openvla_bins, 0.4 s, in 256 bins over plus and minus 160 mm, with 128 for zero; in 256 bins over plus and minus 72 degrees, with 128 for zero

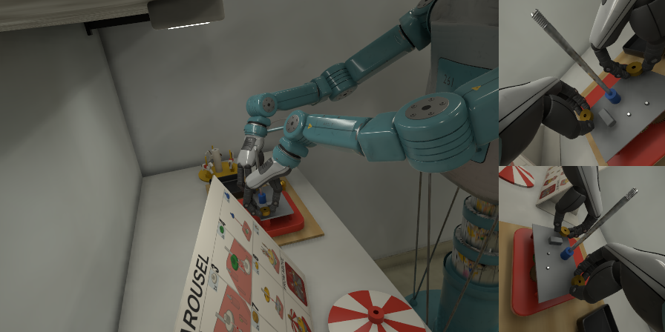R 14 55 932, 13 88 45, -56 44 -70, 18, tips 15 31 124, 23 64 125, 6 64 125. L 39 104 821, 13 89 44, 98 -17 5, 19, tips 15 -30 124, 24 -63 125, 6 -63 125. Base. Camera 1338, -13 -89 -44

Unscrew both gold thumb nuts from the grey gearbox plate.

128 127 128 122 89 110 8 128 128 128 128 128 128 128 128 128 128 128 128 122 89 109 11 128 128 128 128 128 128 128 128 128 128 128 128
